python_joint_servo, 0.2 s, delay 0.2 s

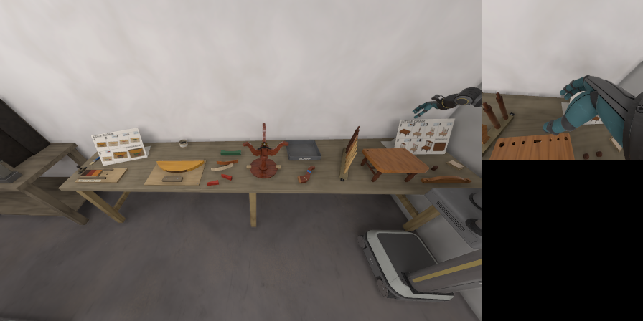R joints -1 7 32 86 147 -53 -97, 519 221 1203, 22 38 -90, 87 -50 0, 61, tips 13 2 105, 18 76 105, 4 76 105. Torso joints 564. Base. Camera -432 1204 1751, 71 8 -70, 5 -100 -7
arm.servo_j([-0.025, 0.125, 0.566, 1.496, 2.570, -0.921, -1.696])
arm.gripper.move(0.061)
arm.move_thumb(0.013, 0.002, 0.105)
arm.move_index(0.018, 0.076, 0.105)
arm.move_middle(0.004, 0.076, 0.105)
torso.move(0.564)
base.move(0.000, 0.000, 0.000)

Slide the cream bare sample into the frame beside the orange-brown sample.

arm.servo_j([0.044, 0.138, 0.487, 1.650, 2.498, -0.772, -1.589])
arm.gripper.move(0.067)
arm.move_thumb(0.013, -0.001, 0.105)
arm.move_index(0.018, 0.080, 0.105)
arm.move_middle(0.004, 0.079, 0.105)
